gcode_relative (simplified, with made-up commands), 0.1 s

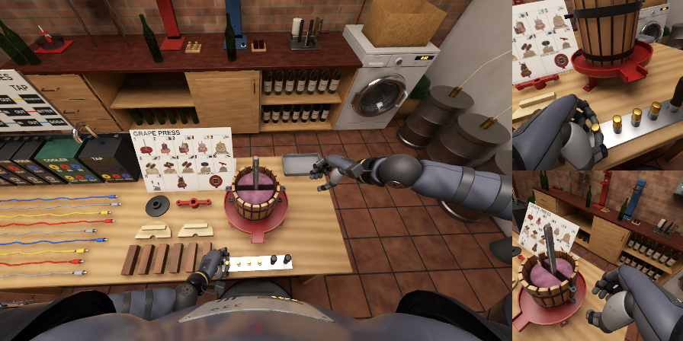R 437 -189 320, -9 38 -92, 96 26 2, 27, tips 15 26 125, 21 68 125, 4 68 126, -12 68 122, -27 70 109. L 256 103 27, 6 -45 -89, -100 -6 -3, 4, tips 18 -32 106, 18 -59 108, 7 -44 66, -10 -41 59, -21 -40 54. Base. Head 0 55. Camera 122 0 831, 57 0 -82, 0 -100 0

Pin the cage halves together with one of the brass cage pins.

T1 G91 G1 X-2.9 Y18.2 Z-5.3 A-0.3 B-2.1 C-0.2 S28.8
T1 M100 (thumb) 0.2 -1.8 -0.2
T1 M100 (index) 0.0 1.3 0.0
T1 M100 (middle) 0.1 1.8 -0.2
T1 M100 (ring) 0.0 1.9 0.0
T1 M100 (little) 0.0 2.5 0.0
T2 G91 G1 X0.0 Y0.0 Z0.0 A0.0 B0.0 C0.0 S0.0
